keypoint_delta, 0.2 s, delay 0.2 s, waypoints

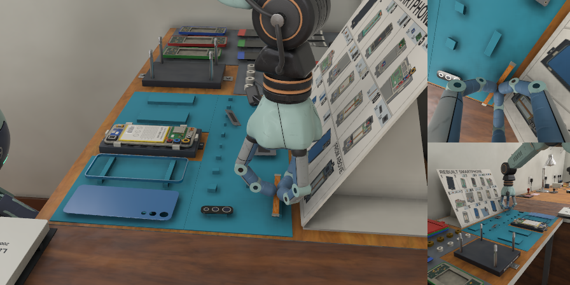R 89 382 555, 0 100 0, 99 0 -13, 3, tips 0 -12 132, 7 4 132, -7 4 133. Base. Camera 399, 0 47 88, 100 0 0

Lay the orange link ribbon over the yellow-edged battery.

R441490550505500507491500493t500501499i498498498m503498498 B499500500
